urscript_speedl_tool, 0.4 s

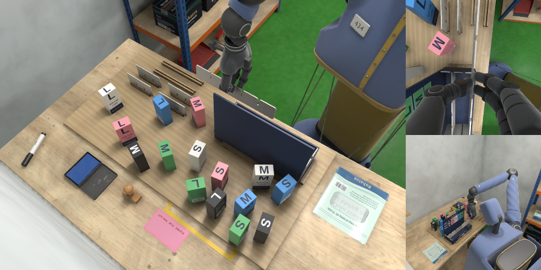R 61 832 676, 2 100 6, 60 -6 80, 0, tips 0 -11 176, 15 9 178, -15 9 178. Base. Camera 1916, -4 86 51, 100 5 0

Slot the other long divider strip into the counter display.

speedl(in_tool([-0.277, -0.047, 0.020, 0.00, 0.00, 0.00]), a=5)
rq_move(255)
set_thumb([0.000, 0.000, 0.000])
set_index([0.000, 0.000, 0.000])
set_middle([0.000, 0.000, 0.000])
set_base([0.000, 0.000, 0.000])
